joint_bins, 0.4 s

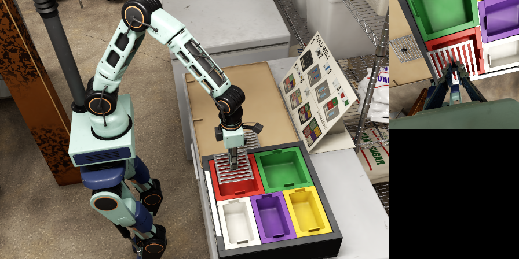R joints 5 27 -30 109 18 48 -45, 432 -221 183, 0 1 -100, 1 -100 -1, 13. Torso joints 431. Base. Camera 290 -1151 1316, 2 70 -72, 99 -12 -9

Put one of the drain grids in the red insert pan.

134 135 129 123 132 127 121 0 128 128 128 128
